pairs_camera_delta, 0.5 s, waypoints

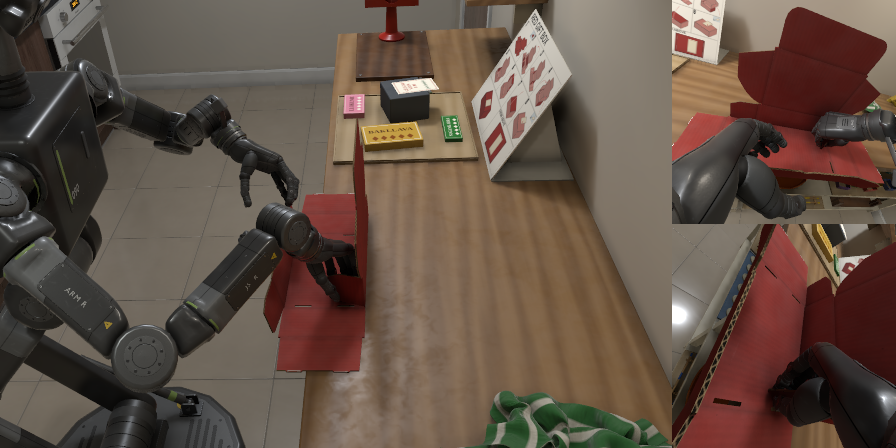R 2 129 1311, 31 88 36, 40 -47 79, 0, tips 14 36 124, 22 48 124, 4 48 123, -12 48 120, -27 48 109. L -135 -50 1382, 13 95 -28, -98 7 -19, 68, tips 15 -5 125, 21 -88 126, 4 -89 125, -13 -88 121, -28 -90 109. Base. Camera 1746, -5 -81 -58

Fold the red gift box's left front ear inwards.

R: position x=-2 y=+15 z=+8 rotation rx=-0.6 ry=-0.8 rz=+0.9 thumb thumb_x=+4 thumb_y=+28 thumb_z=-12 index index_x=-2 index_y=-11 index_z=-5 middle middle_x=+1 middle_y=-4 middle_z=-2 ring ring_x=+0 ring_y=-1 ring_z=+0 little little_x=+0 little_y=+0 little_z=+0 | L: position x=-35 y=-42 z=+85 rotation rx=-12.0 ry=-16.9 rz=+20.0 grip=+1 thumb thumb_x=+0 thumb_y=+0 thumb_z=+0 index index_x=+0 index_y=+0 index_z=+0 middle middle_x=+0 middle_y=+0 middle_z=+0 ring ring_x=+0 ring_y=+0 ring_z=+0
